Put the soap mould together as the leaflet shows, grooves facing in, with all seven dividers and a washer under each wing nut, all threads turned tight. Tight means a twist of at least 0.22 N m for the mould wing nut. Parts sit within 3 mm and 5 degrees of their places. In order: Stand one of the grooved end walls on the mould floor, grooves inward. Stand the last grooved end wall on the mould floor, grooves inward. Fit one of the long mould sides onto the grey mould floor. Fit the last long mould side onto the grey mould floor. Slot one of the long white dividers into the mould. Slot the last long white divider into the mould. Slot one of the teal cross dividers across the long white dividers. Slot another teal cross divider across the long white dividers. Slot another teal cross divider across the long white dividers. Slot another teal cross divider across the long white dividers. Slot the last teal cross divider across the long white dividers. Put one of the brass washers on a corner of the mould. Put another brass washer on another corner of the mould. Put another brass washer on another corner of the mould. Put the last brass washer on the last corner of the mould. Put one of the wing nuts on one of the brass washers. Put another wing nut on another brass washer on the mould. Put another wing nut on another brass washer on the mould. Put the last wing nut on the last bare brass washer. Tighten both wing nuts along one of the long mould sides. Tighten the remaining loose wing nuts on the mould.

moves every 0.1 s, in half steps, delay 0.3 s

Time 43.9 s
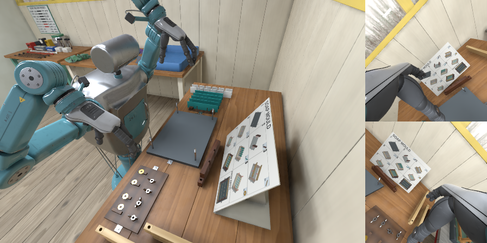C538 R453583329500600500593500464096t515488623i521606624m504606625e382584318 L495553400500600500407500536096t515512623i521394624m504394625e472543472

hold
R498492501e509502497 L498492501
R496476501e521498495 L496476501e497484497
R496464501e530488494 L494462502499500498500e494472496
R498460501e532486495 L496460501e492468496
R502470499e537494496 L502470499500500500500e494474496
R506486498e535504496 L508488497501500502500e500488494
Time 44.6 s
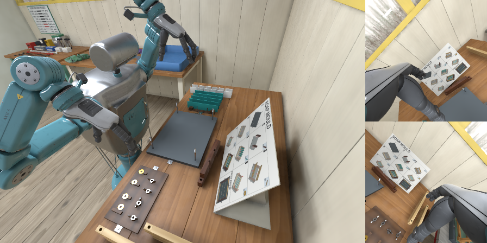C538 R453578329500600500593500464096t515488623i521606624m504606625e385583317 L494549400500600500407500536096t515512623i521394624m504394625e471540471

R506500498e520508497 L508500497
hold
hold
hold
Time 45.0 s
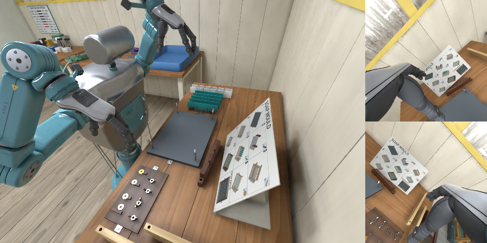C538 R453575329500600500593500464096t515488623i521606624m504606625e391583316 L495545400500600500407500536096t515512623i521394624m504394625e471536470

B501497500
B504487498
B508472497
B512458495
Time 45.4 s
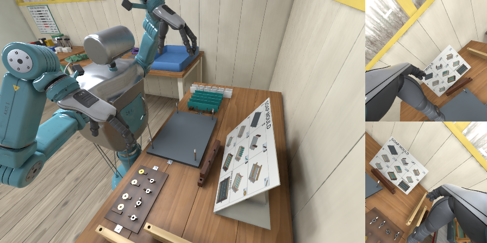C538 R453574328500600500593500464096t515488623i521606624m504606625e392583316 L495545400500600500407500536096t515512623i521394624m504394625e471536470

B515450494
B516447494
B514450494
B512459495
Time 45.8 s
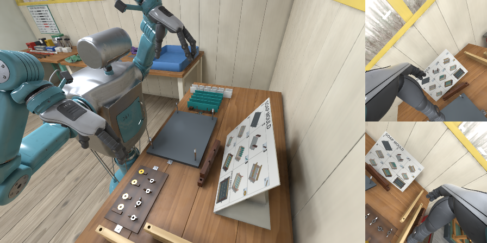C538 R450575311500600500593500463096t515488623i521606624m504606625e388583299 L492545381500600500407500537096t515512623i521394624m504394625e470536452

B508472497
B504487499
hold
hold
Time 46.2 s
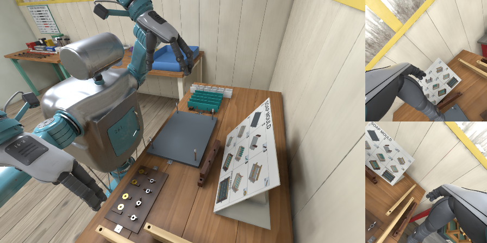C538 R446575290500600500592500462096t515488623i521606624m504606625e384583280 L490545360500600500408500538096t515512623i521394624m504394625e468536432

hold
hold
hold
hold
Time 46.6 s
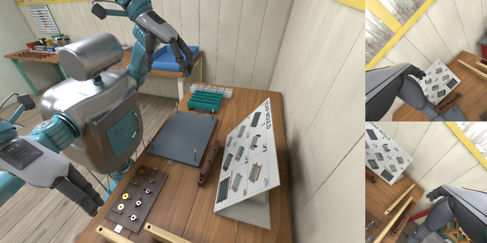C538 R446575291500600500592500462096t515488623i521606624m504606625e384583280 L490545361500600500408500538096t515512623i521394624m504394625e468536432

hold
L499500498498500501500
L497502493495500504500
L494504485490502508500
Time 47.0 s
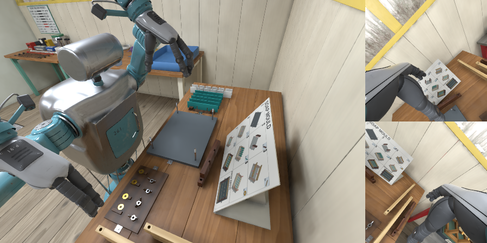C538 R446575290500600500592500462096t515488623i521606624m504606625e384583280 L490545361500600500408500538096t515512623i521394624m504394625e468536431

L489506476482504513500e512502508
L484508470476504520500e518502514
L478506464470504529500e523506515
L468504456463502538500e526508518
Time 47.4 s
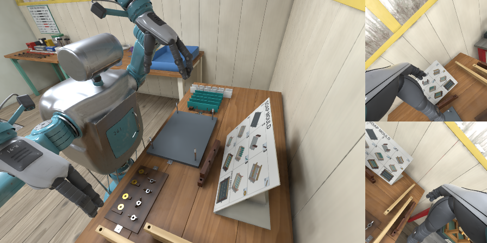C538 R446575290500600500592500462096t515488623i521606624m504606625e384583280 L488546357495600493408498540096t515512623i521394624m504394625e469537432

L459498454458502548500e530510523
L452490454456500558500e535514525
L446478459454496569500e539516528
L441464465454494580500e542520531
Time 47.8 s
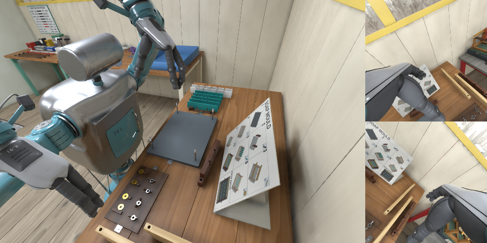C538 R446575290500600500592500462096t515488623i521606624m504606625e384583280 L481546348470590470411485543096t515512623i521394624m504394625e474538436

L445448474454490593500e545524534
L454432486459488606500e544526537
L467418498464488619500e543528539
L488408509468488630500e544530541
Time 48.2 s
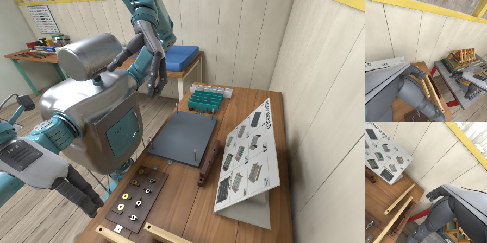C538 R446575290500600500592500462096t515488623i521606624m504606625e384583280 L468538339433548444426454550096t515512623i521394624m504394625e482542441

L516404520476486640500e545538545
L548410531484488649500e545542545
L577424539489492656500e542544548
L604446542495494660500e538544548
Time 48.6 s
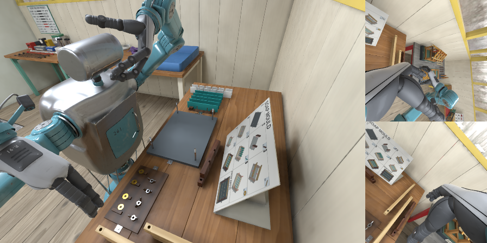C538 R446575290500600500592500462096t515488623i521606624m504606625e384583280 L465516340432468434480422559096t515512623i521394624m504394625e491548450

L626476544498496663500e535548551
L639510545501498665500
L645548543503498664500
L639582543502496662500
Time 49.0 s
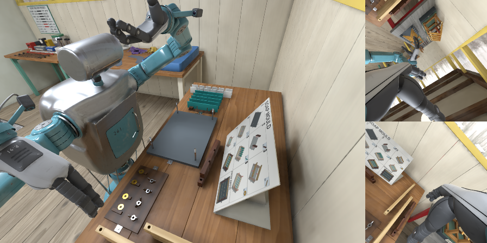C538 R446575290500600500592500462096t515488623i521606624m504606625e384583280 L487503348504425434558449563096t515512623i521394624m504394625e498557460

L625616546503494659500
L605642550504490655500e514548553
L580662553503484649500e509542550
L554672558504478640500e505540552
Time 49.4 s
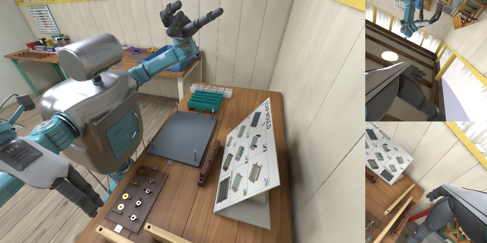C538 R446575290500600500592500462096t515488623i521606624m504606625e384583280 L518520357572476435570532564096t515512623i521394624m504394625e503567471

L529674564507474630500e502538549
L507672568512470622500e499534543
L487660571516466609500e495522538
L475650574521464593500e494518534
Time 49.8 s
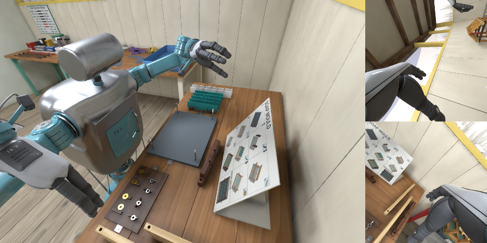C538 R446575290500600500592500462096t515488623i521606624m504606625e384583280 L531563372560560447493569572096t515512623i521394624m504394625e505576481

L468636574525462576500e492510531
L466620573528462562500e493504522
L468604572531466548500e493498515
L474588568532470533500e494492511
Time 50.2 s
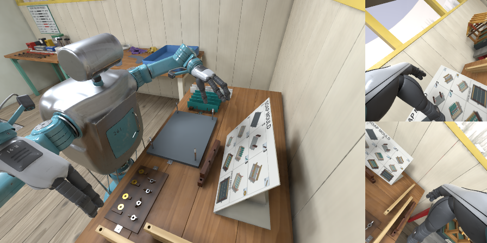C538 R446575290500600500592500462096t515488623i521606624m504606625e384583280 L524594388521593469439537570096t515512623i521394624m504394625e503581489

L481568561530474523500e494486507
L485550551525478516500e496488506
L491536538519484510500e497492503
L494522524513490506500e498492501
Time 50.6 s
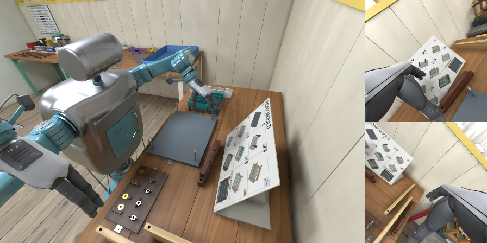C538 R446575290500600500592500462096t515488623i521606624m504606625e384583280 L518610401505599490421510560096t515512623i521394624m504394625e502580493

L496510512
hold
hold
hold
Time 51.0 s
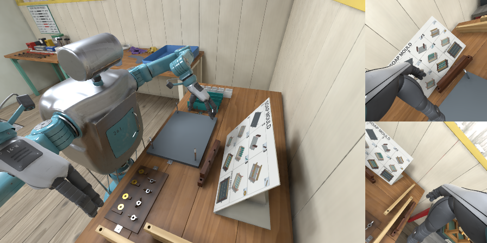C538 R446575290500600500592500462096t515488623i521606624m504606625e384583280 L516616407500600500416500554096t515512623i521394624m504394625e501578493

L503506486500498500500t500495501i500505501m500505500
L508514471t500490501i500510501m500511500
L513526450502496499500t500489501i500512501m500512500
L517536433500494500500t500487500i500512500m500512500
L522544419499492498500t500488500i500511500m500512500
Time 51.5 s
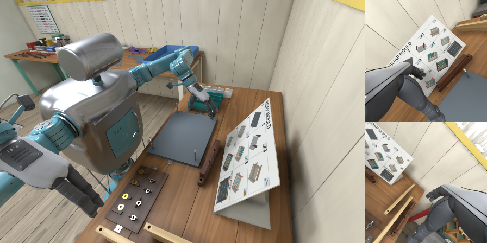C538 R446575290500600500592500462096t515488623i521606624m504606625e384583280 L517617405500600500415500553096t515509624i521398625m504396625e502579491

L523550410499492498500t500488500i500511500m500512500
L523552408499492498500t500487500i500511500m500512500
L523556414499494498500t500495500i500502500m500501500e507522412
L517564433499496498500t501483498i500510499m500504499e503526435
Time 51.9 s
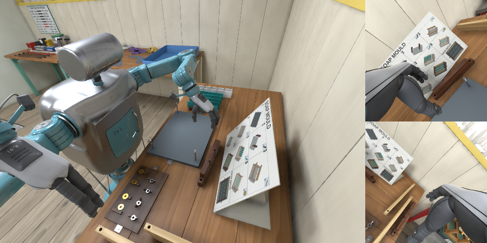C538 R446575290500600500592500462096t515488623i521606624m504606625e384583280 L521624391500600500413500550067t515494624i521413626m504412625e507582474

L513566454499496498500t500499500i500504500m500504500
L506558476t500499500m500505500
L503544490t500498500i500503500m500501500
L501524497t500501500i500499500m500501500
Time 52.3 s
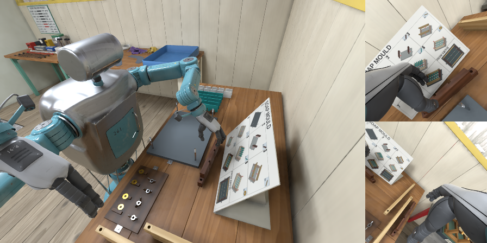C538 R446575290500600500592500462096t515488623i521606624m504606625e384583280 L525637375500600501411499546045t516480624i521423625m504419625e508587459

Li500499500m500501500
hold
hold
hold
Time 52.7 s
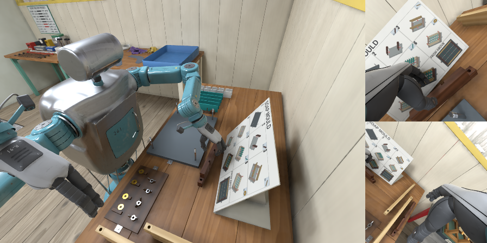C538 R446575290500600500592500462096t515488623i521606624m504606625e384583280 L525644373501600501411500545042t516480624i521425625m504422625e508591458

L499510503
L498522501498500501500
L498536501
L498542501
L498538501
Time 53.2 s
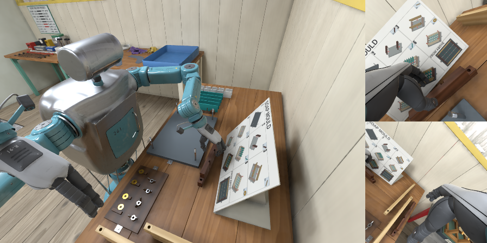C538 R446575290500600500592500462096t515488623i521606624m504606625e384583280 L525646373500600500411500545044t515482624i521424625m504423625e508592458

L500530500e499510498
L500516500
L500506500
hold
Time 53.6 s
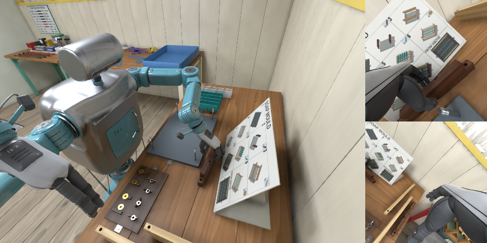C538 R446575290500600500592500462096t515488623i521606624m504606625e384583280 L525654373500600500411500545044t515482624i521424625m504423625e508596458

hold
Lt500494500i500507500m500508500
Lt501482501i501510501m499511502
Lt502480500i501511501m500513500
Lt502480499i500512500m500514498
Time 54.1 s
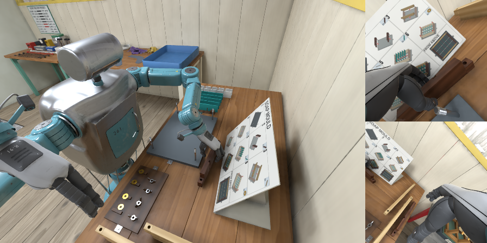C538 R446575290500600500592500462096t515488623i521606624m504606625e384583280 L525655373500600500411500545042t516482624i521425625m504425625e508596458

Lt502486498i499515498m501516496
Lt502480495i499516496m501516495
Lt503471490i499516495m501517493
Lt502468489m500517492
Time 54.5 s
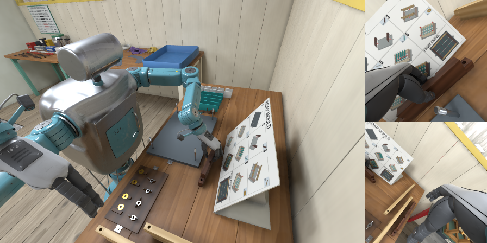C538 R446575290500600500592500462096t515488623i521606624m504606625e384583280 L525655373500600500411500545016t517467626i522437627m504437626e508596458

Lt501467488
Lt500466487
Lt499465487
hold
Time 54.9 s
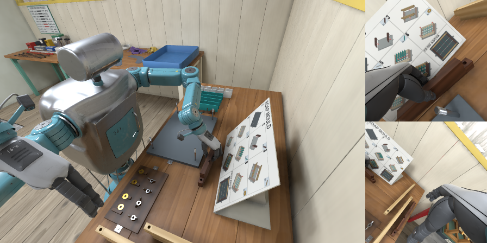C538 R446575290500600500592500462096t515488623i521606624m504606625e384583280 L525654373500600500411500546014t516468627i522439626m502439626e508596458

hold
L500484500
L501462502
L502434499
L500416500
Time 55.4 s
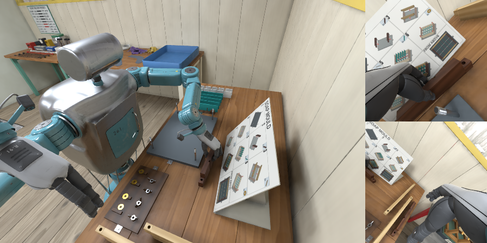C538 R446575290500600500592500462096t515488623i521606624m504606625e384583280 L525654373500600500411500545014t515468627i522439627m501439626e508596458

L501408502e498448505
L499408509500504500500e497448514
L495420536501518502500e498460550
L490434568501534502500e497476587
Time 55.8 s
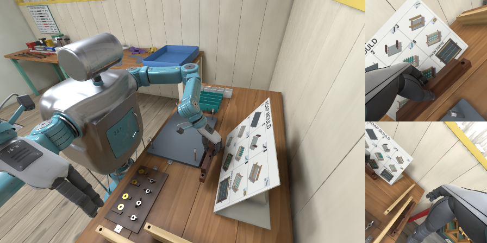C538 R446575290500600500592500462096t515488623i521606624m504606625e384583280 L525641374500600500411500545014t515467627i522438627m501439626e508588459

L487462599500548500500e491498628
L483486618500558500500e477510648
L481500625500562500500
L480500626501562502500
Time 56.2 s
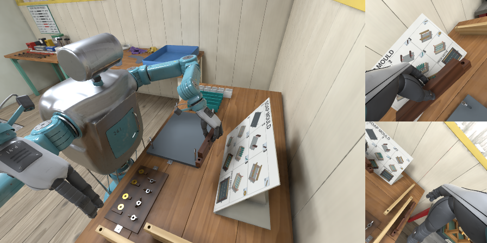C538 R446575290500600500592500462096t515488623i521606624m504606625e384583280 L524625383500600500419500559014t515467627i522438627m501439626e507582475

L480500626501562502500
L480500627501562502500
L480502627501564502500
L481500625501564502500
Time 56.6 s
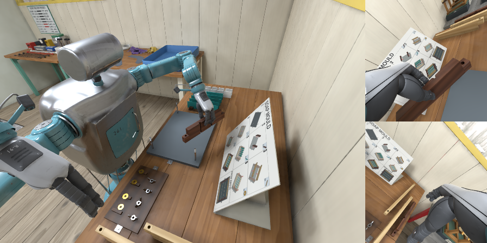C538 R446575290500600500592500462096t515488623i521606624m504606625e384583280 L520625409500600500452500587014t515467627i522438627m501439626e497587505

L481500625500562500500
L481502625500562500500
L482502616501558502500
L486502602501550502500
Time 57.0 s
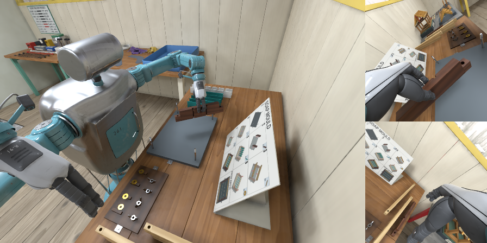C538 R446575290500600500592500462096t515488623i521606624m504606625e384583280 L515624438501600499499501600014t515467627i522438627m501439626e483591522

L489510573503536501500
L493518543503522501500
L497516520
L500506506503504501500
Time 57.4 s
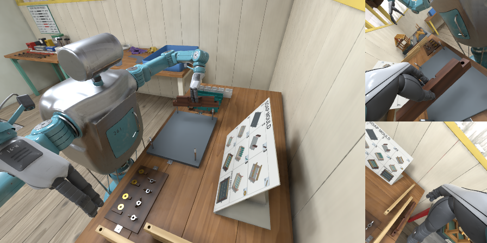C538 R446575290500600500592500462096t515488623i521606624m504606625e384583280 L512625457501600499531501595014t515467627i522438627m501439626e475592529

hold
L500500500
L500500500
hold
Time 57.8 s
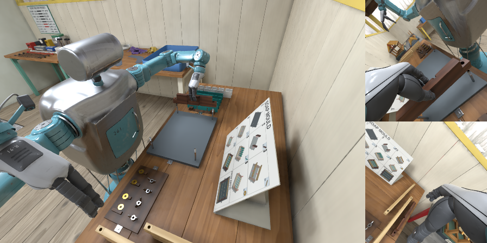C538 R446575290500600500592500462096t515488623i521606624m504606625e384583280 L512627461500600500538500592014t515467627i522438627m501439626e474593529

hold
L499506498504506500500
L499512498510510503500
L499520498507508502500
L500522500504504500500
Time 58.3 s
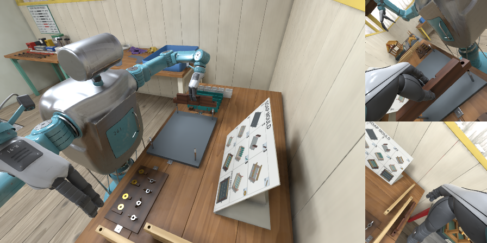C538 R446575290500600500592500462096t515488623i521606624m504606625e384583280 L512628461500600501539499592014t515467627i522438627m501439626e475593529

L498524501
L498524501500500500500
L500524500
L500520500
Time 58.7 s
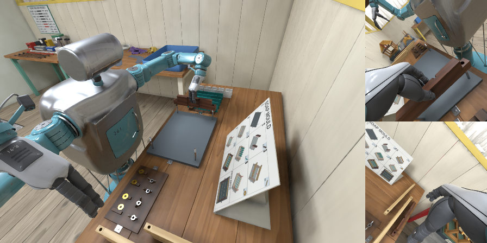C538 R446575290500600500592500462096t515488623i521606624m504606625e384583280 L512632461499600505543496590014t515467627i522438627m501439626e476593527

L500512500
hold
hold
hold
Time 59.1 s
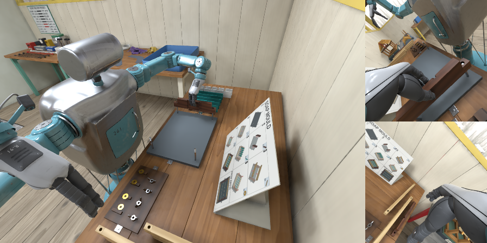C538 R446575290500600500592500462096t515488623i521606624m504606625e384583280 L512637461499600505543496590014t515467627i522438627m501439626e476594528

hold
L500512500
L500528500
L498540501
L500542500
L500540500
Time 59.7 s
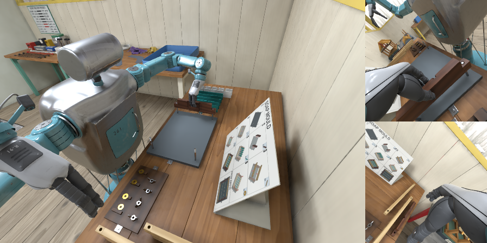C538 R446575290500600500592500462096t515488623i521606624m504606625e384583280 L512639461499600505543496590014t515467627i522438627m501439626e476595528

L500536500
L498528501
L498518501
L500508500
